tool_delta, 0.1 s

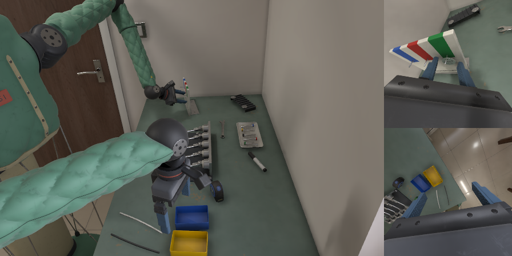R -73 551 474, 0 100 0, -37 0 -93, 110. L -97 778 1480, 75 47 46, 14 57 -81, 46. Base. Camera 883, -4 56 83, 100 6 0

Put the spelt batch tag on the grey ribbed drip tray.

R500500500500500500500 L500500500500500500482 B500500500
